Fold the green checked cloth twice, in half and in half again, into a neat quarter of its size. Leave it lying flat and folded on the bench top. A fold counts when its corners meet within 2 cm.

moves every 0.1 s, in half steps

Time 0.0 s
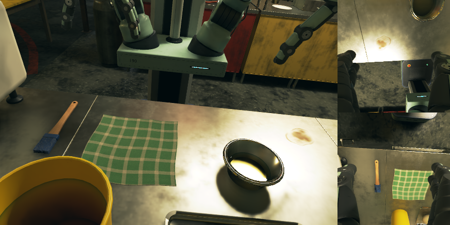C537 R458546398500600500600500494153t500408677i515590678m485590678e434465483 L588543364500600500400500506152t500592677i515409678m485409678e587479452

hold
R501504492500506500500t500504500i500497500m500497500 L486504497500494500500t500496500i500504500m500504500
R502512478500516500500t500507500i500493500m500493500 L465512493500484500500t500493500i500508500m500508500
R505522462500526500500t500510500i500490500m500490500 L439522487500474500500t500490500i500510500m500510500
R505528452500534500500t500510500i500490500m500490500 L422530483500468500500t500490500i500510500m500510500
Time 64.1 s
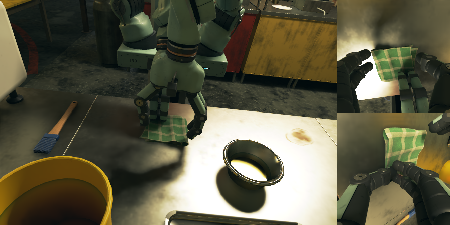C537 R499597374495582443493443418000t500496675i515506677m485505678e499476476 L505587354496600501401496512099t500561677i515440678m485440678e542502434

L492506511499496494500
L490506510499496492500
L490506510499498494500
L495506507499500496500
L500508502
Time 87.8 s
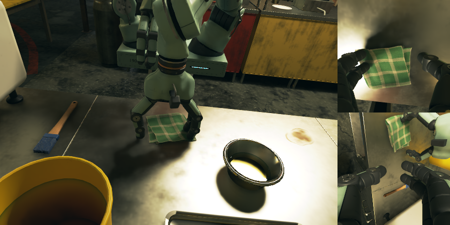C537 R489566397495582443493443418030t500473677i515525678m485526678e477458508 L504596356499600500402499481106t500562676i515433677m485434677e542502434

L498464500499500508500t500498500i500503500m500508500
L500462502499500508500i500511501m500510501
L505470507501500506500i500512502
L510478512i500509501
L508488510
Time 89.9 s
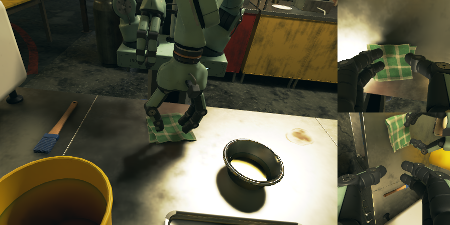C537 R489566397495582443493443418030t500473677i515525678m485526678e477458508 L509591357494600498404494471043t500534677i515469678m485469678e547496436

L508504499500494500500t500499500i500501500
L508506499500494500500t500499500
L508506499500494500500i500499501
L508506499
L507504497500496500500
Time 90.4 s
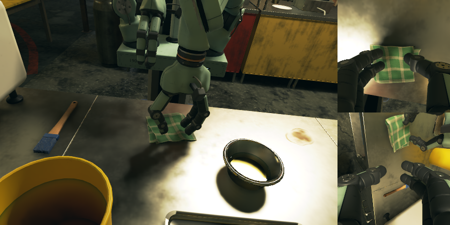C537 R489566397495582443493443418030t500473677i515525678m485526678e477458508 L511592357494600498406494467041t500533676i515469678m485469678e548496436

L507504497500494500500
L504510499
L504514501
L502510500
hold
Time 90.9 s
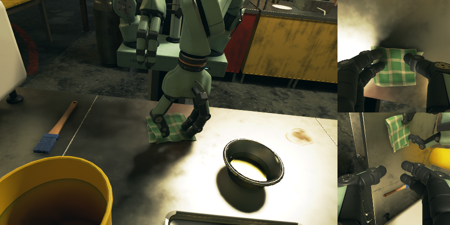C537 R489566397495582443493443418030t500473677i515525678m485526678e477458508 L512594357494600498407494465041t500533676i515469678m485469678e548496436

hold
L500508500500500498500
L498516500501500496500
L498518500501500494500
L498516500503500494500
hold
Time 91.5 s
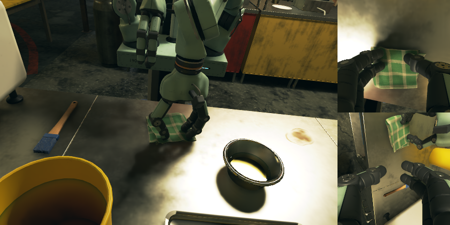C537 R489566397495582443493443418030t500473677i515525678m485526678e477458508 L512596357498600499407498465040t500533676i515470678m485470678e546499435

hold
Lm500499500
L500512502
hold
Lt500510500
Lt500511501
Lt500511501
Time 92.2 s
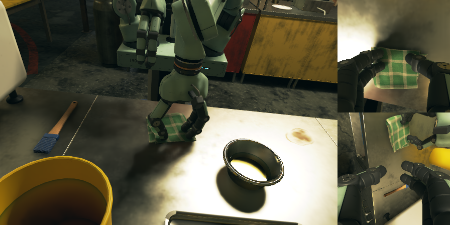C537 R489566397495582443493443418030t500473677i515525678m485526678e477458508 L512596357499600499406499465045t500537676i515470677m485470677e545499435

Lt500511500m500498501
Lt500511500
Lt500510500
hold
Lt500508501
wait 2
Lt500514501
hold
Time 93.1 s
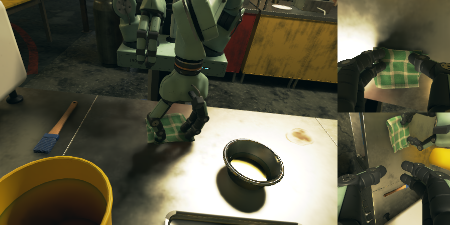C537 R489566397495582443493443418030t500473677i515525678m485526678e477458508 L512597357499600499407499465047t500543676i515473677m485472677e546499435

Lt500514501
Lt500514500
Lt500514500
L498510500500500500500
hold
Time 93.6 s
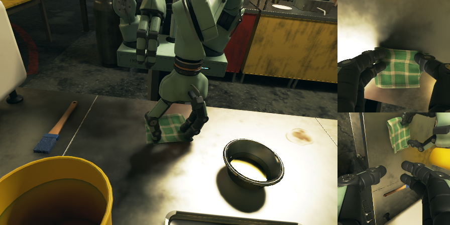C537 R489566397495582443493443418030t500473677i515525678m485526678e477458508 L512597357499600499406498465062t500557676i515474676m485472677e546499435

hold
hold
L500506500503500494500
L500502500506500489500
L496496499507500485500
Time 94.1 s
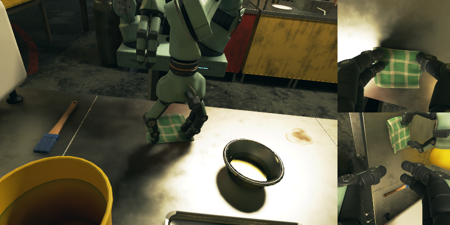C537 R489566397495582443493443418030t500473677i515525678m485526678e477458508 L512596357504600502407504465067t500559676i515471678m485469678e543501434

L498492500507500483500
L498494500505500487500
L498500500
hold
hold
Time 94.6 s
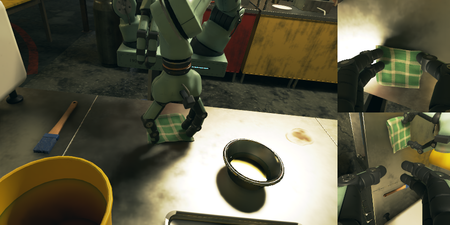C537 R489566397495582443493443418030t500473677i515525678m485526678e477458508 L511595357511599504407512465068t500560676i515469678m485469678e538505433

L500490502499500504500
L501478504497500508500
L506468513496500511500
L506464523495500515500
L508470532493500517500
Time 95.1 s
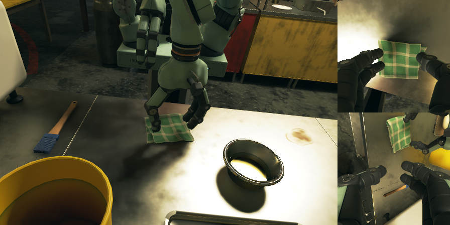C537 R489566397495582443493443418030t500473677i515525678m485526678e477458508 L512589360501600500407501465069t500560676i515469678m485469678e544496437

L507480538493500517500
L505490527
hold
L498500500502500500500
L500500500
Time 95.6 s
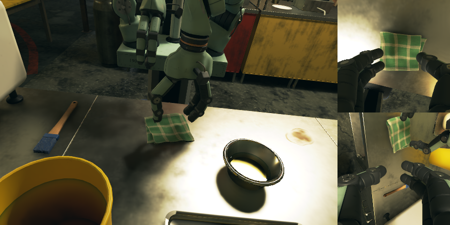C537 R489566397495582443493443418030t500473677i515525678m485526678e477458508 L513587364495600498407495465069t500560676i515469678m485468678e550488442

L500500500t500497501i500502500m500502500
L495500495500506500500t500493501i500506500m500506500
L488500490498510500500t500490500i500509500m500509500
L483502483496516497500t500489500i500511500m500511500
L479502480496520497500t500489500i500506500m500506500
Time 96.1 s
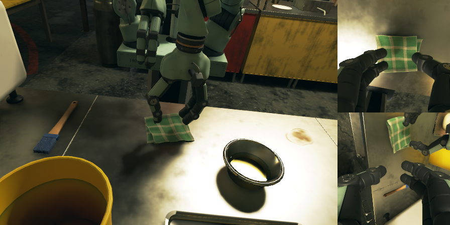C537 R489566397495582443493443418030t500473677i515525678m485526678e477458508 L510587362496600497404495473048t500549677i515479678m485478678e549490441

L478500478496522497500t500489500i500506500m500506500
L480502478496522497500t500489500
L480502478496522497500t500488500
L481504480496522497500t500488500
L481506482496522497500t500488500
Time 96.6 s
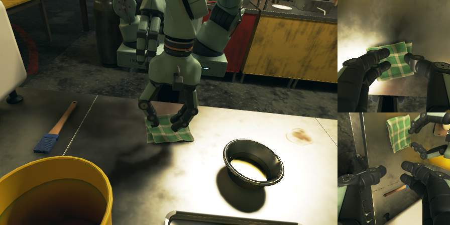C537 R489566397495582443493443418030t500473677i515525678m485526678e477458508 L505588356498600495400498493026t500531677i515483678m485482678e544496437

L483506485496522497500t500489500
L484506485496522497500
L486506485496522497500t500497499i500502499m500503499
L486508485496522497500t500498500i500500499m500501500
L486508485496522497500t500499500
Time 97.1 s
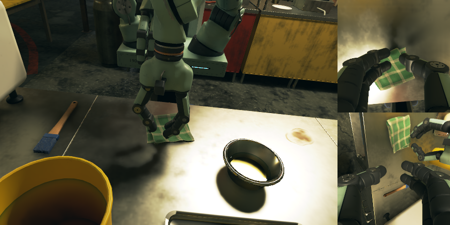C537 R489566397495582443493443418030t500473677i515525678m485526678e477458508 L501590352499600493401500514016t500522677i515484678m485484678e541501435

L488510490496520497500t500494498i500503499m500503499
L490510490496520497500t500490496i500507498m500507497
L490512490496522497500t500498500i500499501m500499500e499514492
L492512490496522497500t500499500i500499500m500500499e501512492
L491512492496522497500t500504503i500495502m500495502e501508494
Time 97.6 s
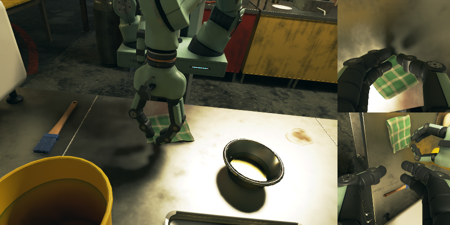C537 R489566397495582443493443418030t500473677i515525678m485526678e477458508 L498592349500599490406504533009t500517675i515485677m485486677e540505433

L493512495496522497500t500502501e499506496
L494510497496516497500i500498501
L498508498498512498500
hold
hold
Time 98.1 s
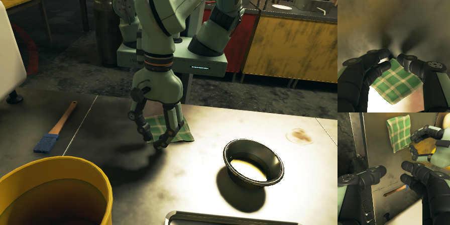C537 R489566397495582443493443418030t500473677i515525678m485526678e477458508 L497594349501599488410506543013t500519676i515483678m485483678e539506432

L498500500
hold
L500502500
L500508500498504500500
L500512500498506498500
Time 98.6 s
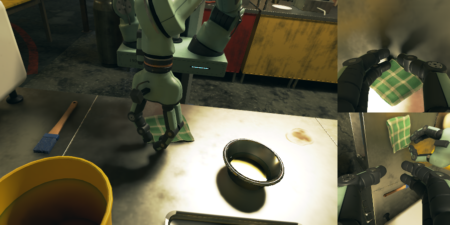C537 R489566397495582443493443418030t500473677i515525678m485526678e477458508 L497596349501599488411507545013t500519676i515483678m485483678e539506432

L500514500
L500514500
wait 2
Lt500501501
hold
Lt500495501
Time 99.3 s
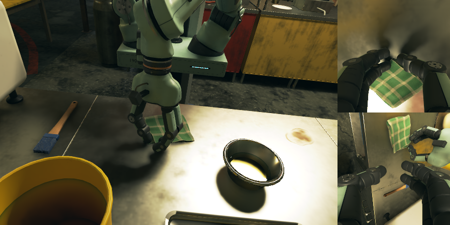C537 R489566397495582443493443418030t500473677i515525678m485526678e478458508 L497596348502599487411507546012t500518676i515483678m485483678e539507432

Lt500496502
hold
hold
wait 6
L502502498
L502494500
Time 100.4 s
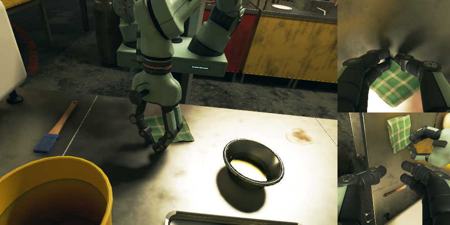C537 R489566397495582443493443418030t500473677i515525678m485526678e477458508 L497596348501599488411507546008t500513678i515483678m485483678e539506432

L500486500
L498480502
L498484502
hold
hold
hold
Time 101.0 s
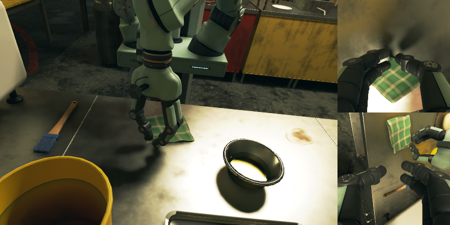C537 R489566397495582443493443418030t500473677i515525678m485526678e477458508 L497593349502599487411507546009t500514678i515483678m485482678e539505433

L504494503500494500500t500504499i500501500m500501500
L507488505502484502500t500508499i500497500m500498500
L511482508503476505500t500510499i500494500m500494500
L517482509503472505500t500511500i500490500m500491500
L520486512503470505500t500511500i500489500m500489500
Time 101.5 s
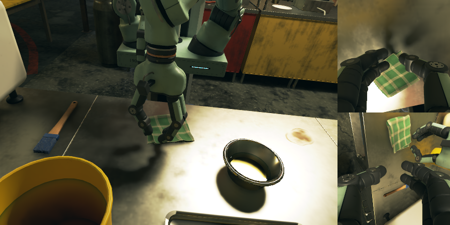C537 R489566397495582443493443418030t500473677i515525678m485526678e477458508 L499590350501599489405504532023t500524677i515478678m485478678e540503434

L522490514505470505500t500510500i500490500m500490500
L524494513505470505500
L524500513505470505500
L524504513503468505500
L524504513504468503500
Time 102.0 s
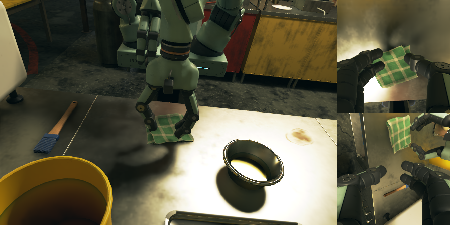C537 R489566397495582443493443418030t500473677i515525678m485526678e477458508 L505589354499600493400499504043t500534677i515468678m485468678e544498436

L520508512506470503500
L517512509505470505500
L515514507503470505500
L513514505503470505500
L508514503503476505500
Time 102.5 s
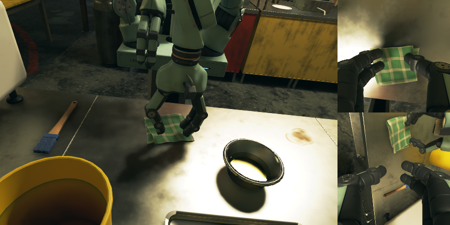C537 R489566397495582443493443418030t500473677i515525678m485526678e477458508 L510592356496600496403496476043t500534677i515468678m485468678e547496436

L502512502502482502500
L500506500
hold
hold
hold
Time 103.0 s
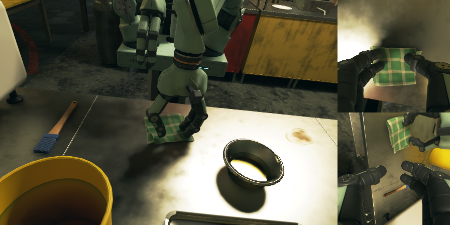C537 R489566397495582443493443418030t500473677i515525678m485526678e477458508 L510594356496600496405495468043t500534677i515468678m485468678e547497436

L500510502502500498500
L500520502
L500522500501500496500
L500514498501500494500
L498512500
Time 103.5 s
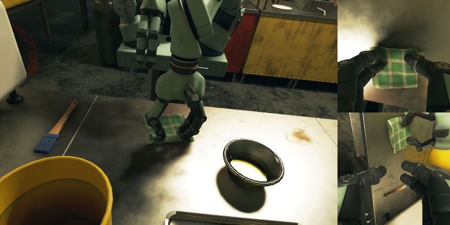C537 R489566397495582443493443418030t500473677i515525678m485526678e477458508 L510596356499600497405498468042t500534677i515469678m485469678e545499435

hold
hold
Lt500509500
hold
Lt500509500
Lt500508500
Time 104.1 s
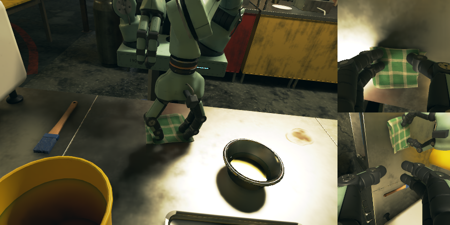C537 R489566397495582443493443418030t500473677i515525678m485526678e478458508 L510596356499600497405499468048t500539677i515469678m485469678e544499435

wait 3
L500510500
hold
hold
Li500504501
hold
Li500504501
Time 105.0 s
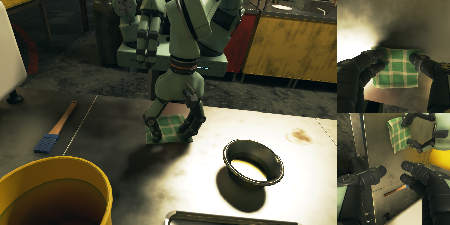C537 R489566397495582443493443418030t500473677i515525678m485526678e477458508 L510596356500600497405499468051t500544676i515472678m485469678e544499435

Li500504501
Li500504501
Li500505501
Li500505500
Li500505500
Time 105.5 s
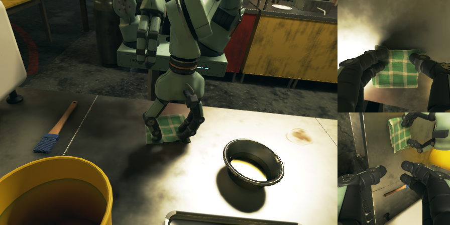C537 R489566397495582443493443418030t500473677i515525678m485526678e477458508 L510596356500600497405499468048t500545677i515478678m485470678e544499435

hold
hold
hold
L502506502498500512500
L504504503494500519500
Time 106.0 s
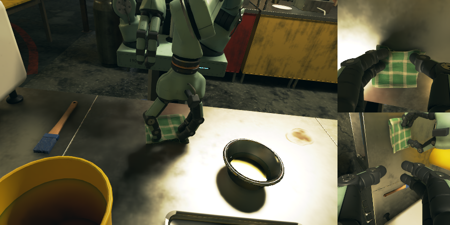C537 R489566397495582443493443418030t500473677i515525678m485526678e477458508 L510596356495600496405494468047t500545677i515481678m485471677e546498436

L506502503494500523500
L504500501494500523500
L502500500495500515500
hold
hold
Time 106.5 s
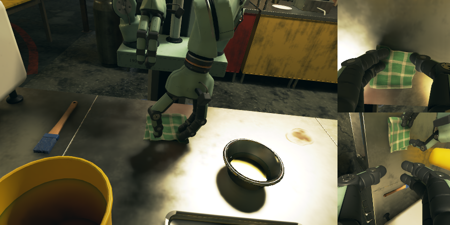C537 R489566397495582443493443418030t500473677i515525678m485526678e477458508 L510595356483598492407482468047t500546677i515481678m485470677e555493437

hold
L498498500503500494500
L498492500505500487500
L506488501505500483500
L520486502505500483500
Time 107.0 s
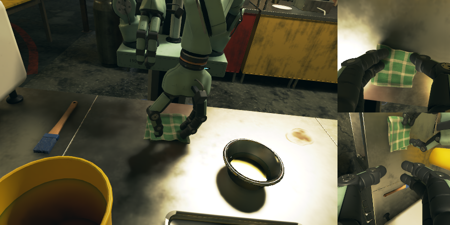C537 R489566397495582443493443418030t500473677i515525678m485526678e477458508 L512593357492600495406491468048t500546677i515481678m485468678e550494437

L530490502504500489500
L534496502503500492500e512498500
L524498502
hold
L500500502
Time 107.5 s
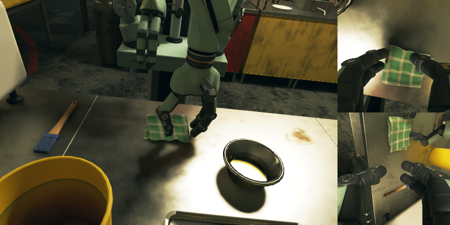C537 R489566397495582443493443418030t500473677i515525678m485526678e477458508 L517593357497600497405496468048t500546677i515481678m485468678e551494437

hold
L500498500t500491500i500484500m500496500
R500500502 L494498501500494500500
R499500504 L487496502500484500500i500486500m500497500
R499500506 L481492505500474500500
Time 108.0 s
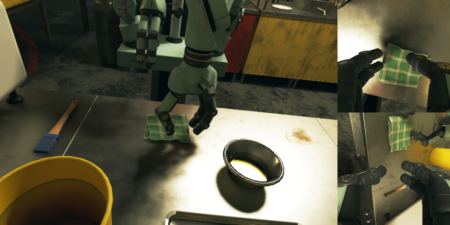C537 R489566398495582443493443418030t500473677i515525678m485526678e477458508 L515592357497600497408496461049t500537677i515466678m485465678e550494437

R499500508 L477490506502466498500
R497500508 L470492507502462498500
R497500508 L471494505502460500500
R499500508 L471494505500460500500
R499500508 L475496505502460498500
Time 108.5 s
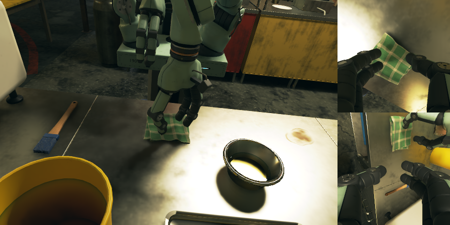C537 R488566400495582443493443418030t500473677i515525678m485526678e477457510 L508590359498600498428497431050t500537677i515465678m485465678e543495439

R499500508 L470498507502460498500
R497500508 L473498505502460500500
R498500510 L470498507502462500500
R498500510 L472502507502462500500
R499500508 L470504507500460498500
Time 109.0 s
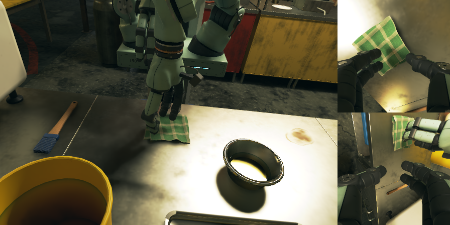C537 R488566402495582443493443418030t500473677i515525678m485526678e476457512 L501590361499600500457499410050t500537677i515465678m485465678e535497440

R499500508 L473504505500460498500
R499500508 L473506505502462500500
R497500508 L473508505502462500500
R497500508 L475510505502464500500e466516508
R499500508 L477508506502468500500e457518512
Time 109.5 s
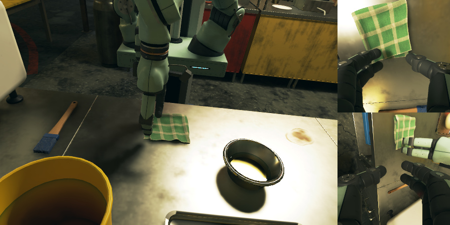C537 R487566404495582443493443418030t500473677i515525678m485526678e476457514 L494592362500600501490501400050t500537677i515465678m485465678e527501441

R499498506 L481508505500474500500e452518516
R499498504 L487504502500482500500e463514513
L494502501e476510508
L498502500500498500500e489504502
Le498502502
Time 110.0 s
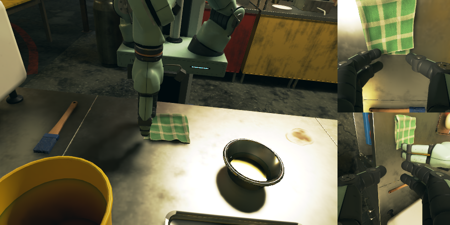C537 R487566405495582443493443418030t500473677i515525678m485526678e475457515 L491593363500600501502501400050t500537677i515465678m485465678e519504444

hold
hold
R500500500 L506508503502506500500
L509518506504510499500
L508522503504508499500
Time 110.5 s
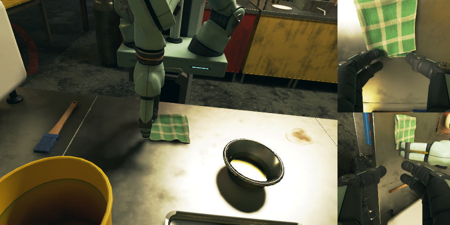C537 R487566405495582443493443418030t500473677i515525678m485526678e475457515 L492595363500600503497503400050t500537677i515465678m485465678e520505443

L502518502500504500500
L500510502
hold
hold
hold
Li500491501
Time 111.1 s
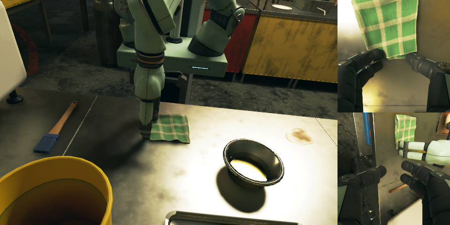C537 R487566405495582443493443418030t500473677i515525678m485526678e475457515 L492596364500600503496503400049t500537677i515465678m485465678e519505443

hold
Li500491501
Li500491501
Li500491501
Li500491501
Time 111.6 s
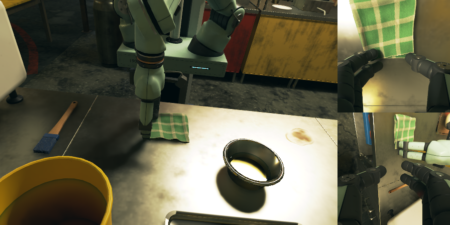C537 R487566405495582443493443418030t500473677i515525678m485526678e475457515 L492597363500600503496503400052t500536676i515457678m485465678e520505443

Li500491500
hold
hold
hold
hold
L500492500
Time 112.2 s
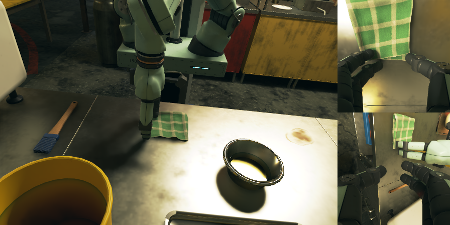C537 R487566405495582443493443418030t500473677i515525678m485526678e475457515 L492597364500600503496503400056t500536677i515450677m485465678e520505443

L502480502e494492509
L516472515e494472523
L527472529e496458534
L524482523e497470526
hold
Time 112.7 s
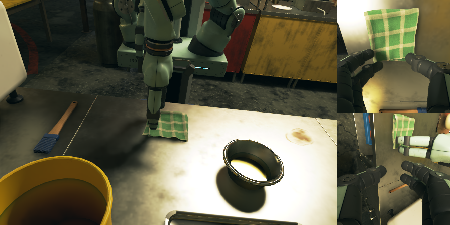C537 R487566405495582443493443418030t500473677i515525678m485526678e475457515 L497591368500600502496502400057t500536677i515449678m485465678e519499449

hold
hold
L502500500i500508500
hold
Li500508500
